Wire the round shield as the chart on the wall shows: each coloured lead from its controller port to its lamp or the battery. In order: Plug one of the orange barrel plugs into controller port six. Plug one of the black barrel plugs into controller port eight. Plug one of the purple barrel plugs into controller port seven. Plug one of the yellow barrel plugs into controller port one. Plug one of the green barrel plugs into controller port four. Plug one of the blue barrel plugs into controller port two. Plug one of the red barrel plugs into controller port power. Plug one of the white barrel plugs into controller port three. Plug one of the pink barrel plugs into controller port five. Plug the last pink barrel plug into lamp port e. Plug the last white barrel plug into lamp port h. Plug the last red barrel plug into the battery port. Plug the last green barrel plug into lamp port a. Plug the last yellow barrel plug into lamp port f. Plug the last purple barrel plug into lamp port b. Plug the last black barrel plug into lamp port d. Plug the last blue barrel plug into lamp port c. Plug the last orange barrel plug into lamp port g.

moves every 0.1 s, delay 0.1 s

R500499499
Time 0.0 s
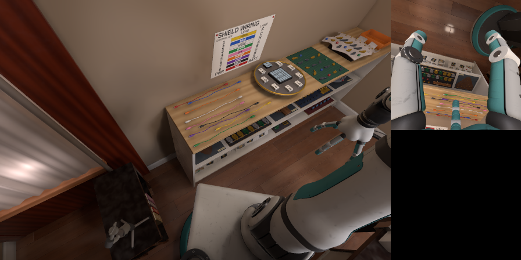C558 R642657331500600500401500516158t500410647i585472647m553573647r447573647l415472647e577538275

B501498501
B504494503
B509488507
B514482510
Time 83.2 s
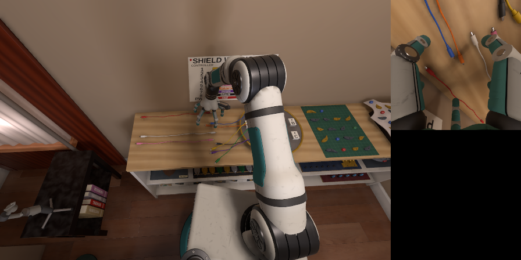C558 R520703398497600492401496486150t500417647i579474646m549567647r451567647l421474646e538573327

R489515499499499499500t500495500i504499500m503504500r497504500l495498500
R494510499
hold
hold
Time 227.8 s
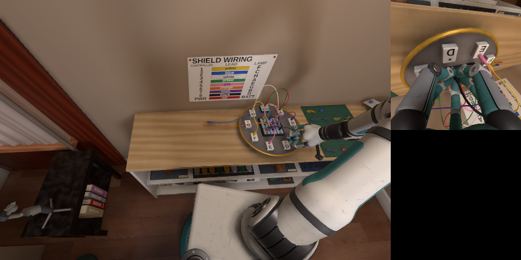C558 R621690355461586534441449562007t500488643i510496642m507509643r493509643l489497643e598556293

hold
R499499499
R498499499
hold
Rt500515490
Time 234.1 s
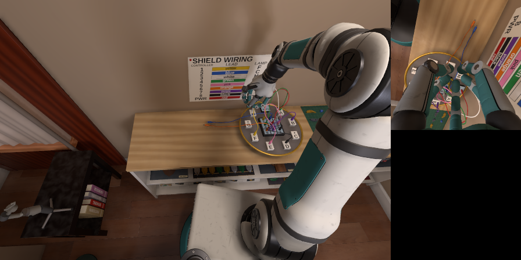C558 R562653382482598506552505585020t500481645i516495645m511514644r489514645l482494645e559540291

R471544516494528503500
R476549513494527503500l498499501
R478551512494527502500
R478551512494527502500
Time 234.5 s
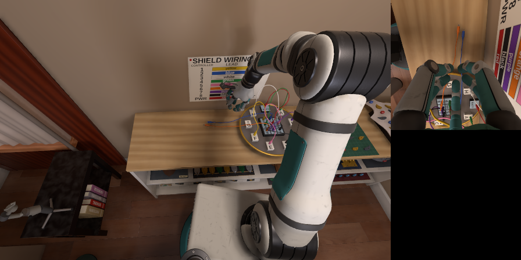C558 R548670390480598504582514556025t500479647i519493646m512517646r488517646l481494646e556548305

R478550513494527501500
R478550512494526501500
R478548512494525501500
R480542511495523501500
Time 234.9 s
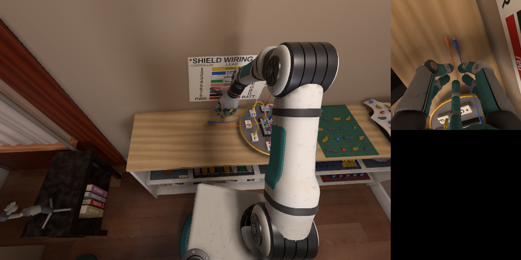C558 R538693395480598501596519518026t500479647i519493646m512517646r488517646l480493646e552561320

R488525506498515501500
R496508502
R501499499
R502499498500500500500
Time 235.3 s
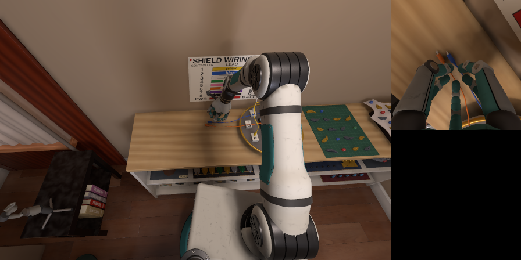C558 R532704399480598501598520495026t500479647i519493646m512517646r488517646l480493646e549570326

hold
hold
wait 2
R501498499
R502498499
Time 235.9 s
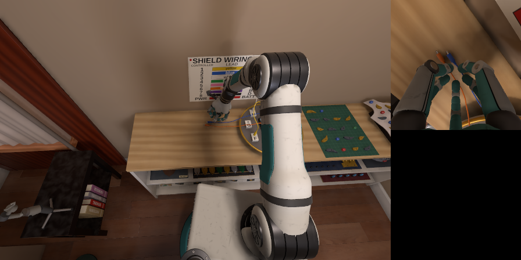C558 R532705399480598501598520495026t500479647i519493646m512517646r488517646l480493646e549570326

hold
hold
hold
R491515499
